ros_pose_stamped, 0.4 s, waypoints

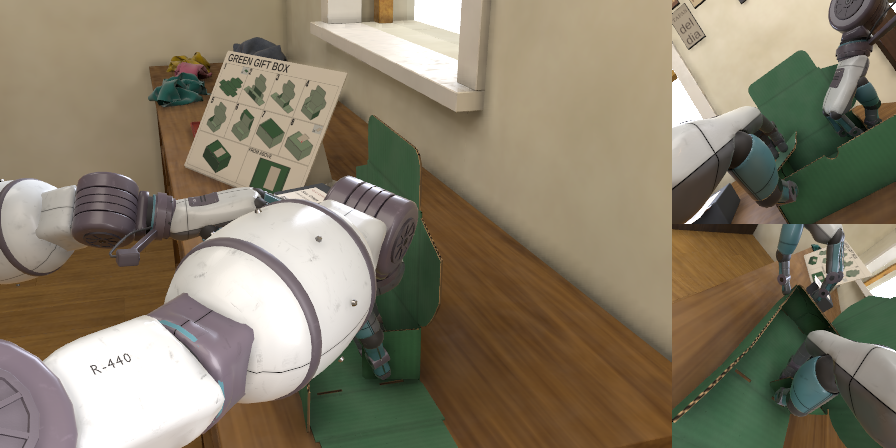R 690 -121 30, 28 -11 -96, 9 99 -9, 0, tips 23 46 153, 28 65 155, 7 60 150. L 612 61 97, 64 -4 -76, -76 4 -65, 51, tips 21 -21 153, 29 -93 154, 6 -91 154. Base. Camera 407 -845 535, 28 88 -38, 95 -30 -1
right_pose: {position: {x: 0.6898, y: -0.1207, z: 0.0299}, orientation: {x: 0.037, y: 0.988, z: -0.049, w: 0.142}}
right_gripper: {position: 0.0000}
right_thumb: {thumb_x: 0.0226, thumb_y: 0.0461, thumb_z: 0.1526}
right_index: {index_x: 0.0280, index_y: 0.0651, index_z: 0.1547}
right_middle: {middle_x: 0.0071, middle_y: 0.0601, middle_z: 0.1501}
left_pose: {position: {x: 0.6119, y: 0.0609, z: 0.0968}, orientation: {x: -0.646, y: 0.682, z: -0.250, w: 0.236}}
left_gripper: {position: 0.0511}
left_thumb: {thumb_x: 0.0205, thumb_y: -0.0206, thumb_z: 0.1530}
left_index: {index_x: 0.0293, index_y: -0.0934, index_z: 0.1541}
left_middle: {middle_x: 0.0057, middle_y: -0.0907, middle_z: 0.1542}
base: {forward: 0.0000, left: 0.0000, turn_left: 0.000}

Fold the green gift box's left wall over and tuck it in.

right_pose: {position: {x: 0.6890, y: -0.1198, z: 0.0253}, orientation: {x: 0.035, y: 0.988, z: -0.049, w: 0.139}}
right_gripper: {position: 0.0002}
right_thumb: {thumb_x: 0.0228, thumb_y: 0.0751, thumb_z: 0.1399}
right_index: {index_x: 0.0286, index_y: 0.0479, index_z: 0.1474}
right_middle: {middle_x: 0.0071, middle_y: 0.0540, middle_z: 0.1469}
left_pose: {position: {x: 0.6103, y: 0.0612, z: 0.0958}, orientation: {x: -0.628, y: 0.681, z: -0.277, w: 0.256}}
left_gripper: {position: 0.0510}
left_thumb: {thumb_x: 0.0215, thumb_y: -0.0214, thumb_z: 0.1532}
left_index: {index_x: 0.0296, index_y: -0.0926, index_z: 0.1541}
left_middle: {middle_x: 0.0058, middle_y: -0.0915, middle_z: 0.1542}
